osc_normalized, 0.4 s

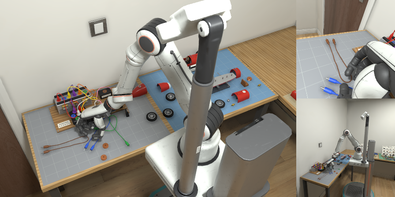R 460 319 40, -22 30 -93, 80 59 0, 9, tips 24 45 155, 25 89 157, 9 62 105, -14 57 94, -30 55 85. Base. Camera -463 567 1269, 58 -36 -73, -54 -84 -1

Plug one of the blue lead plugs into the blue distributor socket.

[-0.050, 0.068, -0.012, -0.002, 0.001, 0.027, 0.87, 0.000, 0.000, 0.000, 0.000, 0.000, 0.000, 0.000, 0.000, 0.000, 0.000, 0.000, 0.000, 0.000, 0.000, 0.000, 0.000, 0.000, 0.000]
